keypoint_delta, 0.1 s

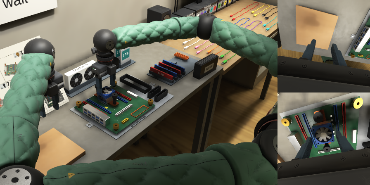R -112 732 1089, 0 100 0, 65 0 76, 64. L -274 648 819, 1 100 0, 65 -1 76, 42. Camera 823, 2 57 82, 100 -3 0

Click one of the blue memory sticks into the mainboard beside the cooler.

R521482518500501501500501501 L500500500
